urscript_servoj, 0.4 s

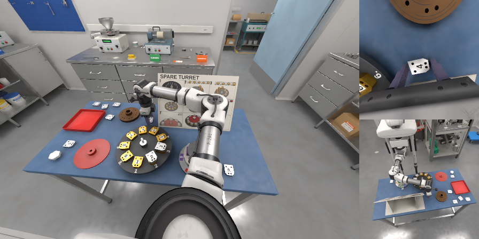R joints 16 94 -95 88 -85 85 -23, 739 268 15, 0 1 -100, 100 9 0, 58. Torso joints 612. Base. Head 8 46. Camera 250 11 554, 69 10 -72, 14 -99 0
servoj([0.2756, 1.6444, -1.6566, 1.5384, -1.4906, 1.4831, -0.4040])
rq_move(121)
set_torso([0.612])
set_base([0.000, 0.000, 0.0000])
set_head([0.1431, 0.8025])

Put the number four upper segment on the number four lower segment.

rq_move(172)
